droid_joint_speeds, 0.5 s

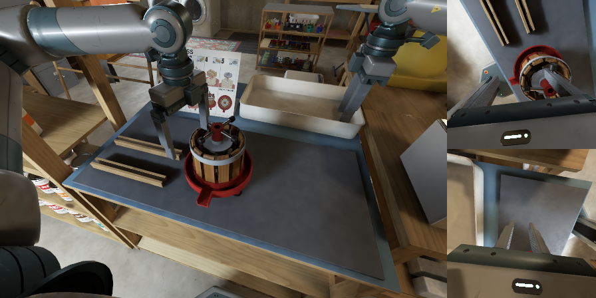R joints 112 30 -103 84 -71 90 -38, 668 -182 259, 0 0 -100, -100 1 0, 40. L joints 108 49 -91 126 108 -93 -29, 465 221 233, -1 -1 -100, 96 -29 -1, 127. Torso joints 656. Base. Head 17 46. Camera 132 25 582, 66 20 -72, 29 -96 0

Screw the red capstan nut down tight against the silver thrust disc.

[0.00, 0.00, 0.00, 0.01, 0.00, 0.00, 0.01, 0.69, 0.02, -0.30, -0.03, -0.08, 0.01, 0.09, 0.51, 0.00, 0.001, 0.000, 0.000, 0.000, 0.00, 0.00]
